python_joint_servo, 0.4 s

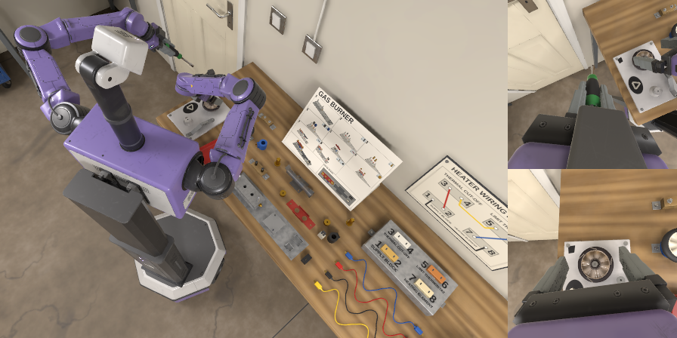R joints 104 -1 57 89 47 82 92, 543 26 92, 54 -18 -82, -32 -95 0, 94. L joints 120 58 53 98 102 51 131, 602 239 212, 40 -42 -82, -85 -50 -16, 25. Torso joints 819. Base. Camera -275 -451 1250, 44 13 -89, 40 -92 7
right.servo_j([1.820, -0.012, 0.997, 1.554, 0.816, 1.431, 1.613])
right.gripper.move(0.094)
left.servo_j([2.094, 1.020, 0.929, 1.706, 1.780, 0.891, 2.291])
left.gripper.move(0.025)
torso.move(0.819)
base.move(0.000, 0.000, 0.000)

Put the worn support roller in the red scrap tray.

right.servo_j([1.739, -0.038, 0.958, 1.507, 0.764, 1.394, 1.663])
left.servo_j([2.096, 1.022, 0.928, 1.708, 1.779, 0.891, 2.292])
left.gripper.move(0.009)
